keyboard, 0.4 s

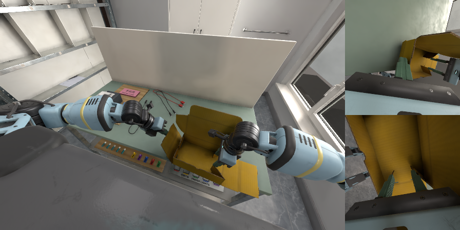R 202 510 223, -14 99 7, 40 -1 92, 45. L -26 464 329, 59 80 11, 78 -53 -33, 0. Base. Camera 1426, 0 71 70, 100 0 0

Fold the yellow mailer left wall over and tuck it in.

L> d22 r11 s9 i2 j5
